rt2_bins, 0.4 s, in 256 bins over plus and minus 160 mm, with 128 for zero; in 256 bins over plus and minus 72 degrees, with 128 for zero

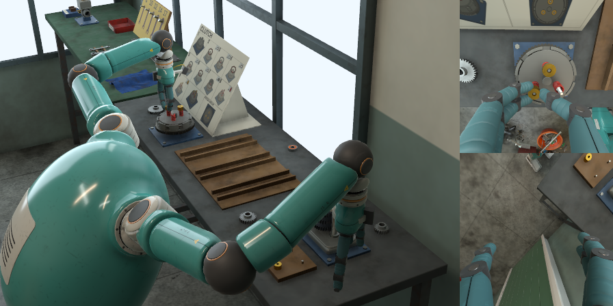R 430 -475 225, 1 1 -100, 65 76 1, 126, tips 0 -75 146, 12 74 147, -12 74 147. L 340 644 105, 0 0 -100, 5 -100 0, 8, tips 0 12 145, 12 -13 146, -12 -13 146. Base. Camera -112 -1412 1070, 27 83 -49, 94 -33 -4

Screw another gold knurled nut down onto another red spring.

0 128 128 128 128 128 128 0 128 128 128 128 128 128 128 128 128 126 129 127 128 128 48 255 128 128 128 128 128 128 128 128 128 128 128 128
